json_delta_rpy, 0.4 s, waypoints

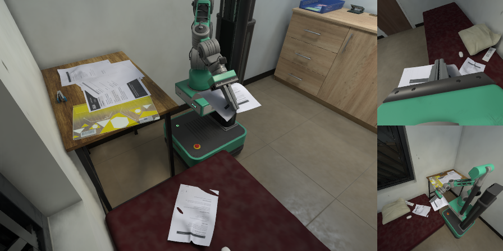R 228 457 836, 4 78 -63, 100 -6 0, 2. Camera 754 916 1354, -41 -61 -68, -83 55 0

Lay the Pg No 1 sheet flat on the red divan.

{"arm": {"position": {"x": -3.1, "y": -4.8, "z": -157.9}, "rotation": {"roll": -4.8, "pitch": 0.2, "yaw": 0.3}, "grip": 0.00}}
